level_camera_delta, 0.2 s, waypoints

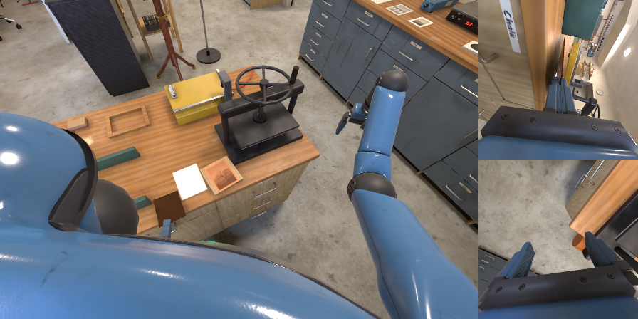R 429 597 469, 0 100 0, -94 0 35, 94. L -289 821 191, -12 21 97, -3 -98 21, 2. Camera 821, 0 86 51, 100 0 0

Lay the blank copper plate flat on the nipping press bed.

R500500500 L503479502498500500498
